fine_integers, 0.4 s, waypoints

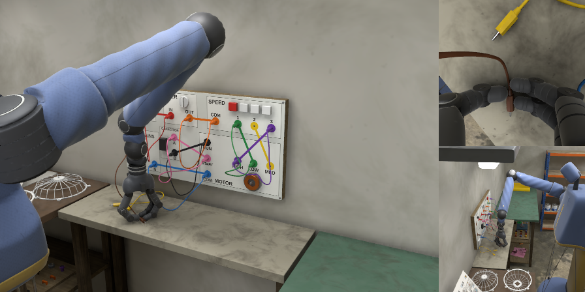R 684 16 822, 1 0 -100, 87 -50 1, 5, tips 0 -18 158, 15 6 160, -15 14 159. Base. Camera -398 -933 1526, 83 48 -29, 50 -87 -1
68398,1626,82153,27153,15649,138,522,0,-1756,15780,1517,630,15974,-1517,1402,15949,0,0,0

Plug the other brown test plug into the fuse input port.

68223,1701,81997,27150,15685,74,0,0,521,14335,1517,-1129,14767,-1517,-424,14866,-8,3,4
